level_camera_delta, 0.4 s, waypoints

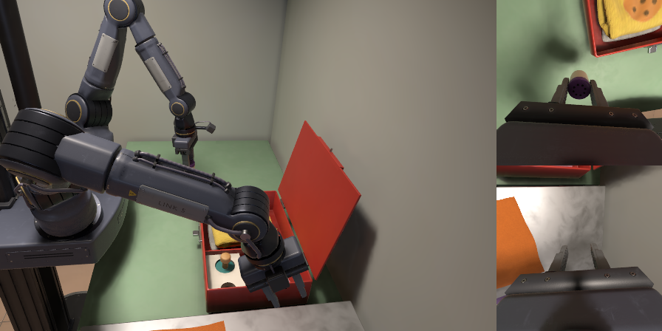R 117 551 457, 41 91 7, 89 -42 15, 44. L -158 642 1060, 8 100 -1, -14 0 -99, 39. Base. Camera 815, 4 51 86, 100 -7 0

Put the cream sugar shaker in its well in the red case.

R500500500 L509501483499506499497
